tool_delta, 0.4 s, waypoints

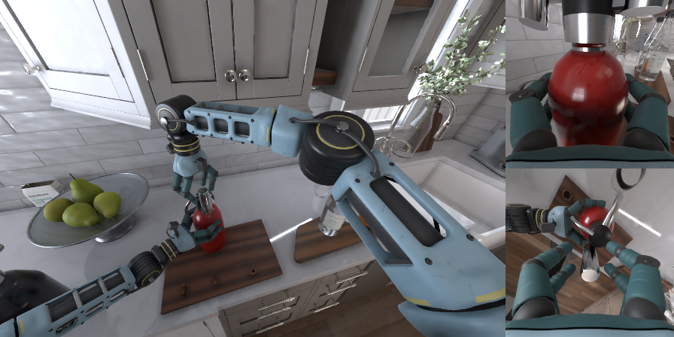R -155 340 352, 0 100 0, 57 0 82, 46, tips 18 -31 131, 19 31 131, -19 30 131, -19 -30 131. L -156 501 379, 64 0 77, 77 0 -64, 88, tips 19 50 132, 19 -55 131, -19 -58 131, -19 53 132. Base. Camera 664, 0 60 80, 100 0 0

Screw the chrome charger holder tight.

R491484500500501386501t500501500i500500500m500500500r500500500 L500500500500500500485t499470499i502546495m502543499r502460497 B500500500
